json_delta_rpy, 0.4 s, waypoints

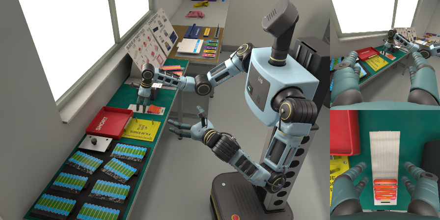R 619 -291 834, 19 -6 -98, -31 -95 0, 78, tips 19 -47 131, 19 47 131, -19 46 132, -19 -47 132. L 452 146 1060, 42 -90 -12, -90 -43 7, 112, tips 19 66 131, 19 -66 131, -19 -66 131, -19 66 131. Base. Camera 591 891 1675, -6 -80 -60, -99 11 -3

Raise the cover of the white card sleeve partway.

{"right": {"position": {"x": 7.6, "y": -2.4, "z": -20.2}, "rotation": {"roll": 3.4, "pitch": 11.1, "yaw": 0.3}, "thumb": {"thumb_x": 0.0, "thumb_y": -0.6, "thumb_z": 0.0}, "index": {"index_x": 0.0, "index_y": -0.6, "index_z": 0.0}, "middle": {"middle_x": 0.0, "middle_y": 0.4, "middle_z": 0.0}, "ring": {"ring_x": 0.0, "ring_y": -0.4, "ring_z": 0.0}}, "left": {"position": {"x": 0.0, "y": 0.3, "z": 0.0}, "rotation": {"roll": 0.0, "pitch": -0.1, "yaw": -0.1}}, "base": {"forward": 0.0, "left": -0.1, "turn_left": 0.0}}
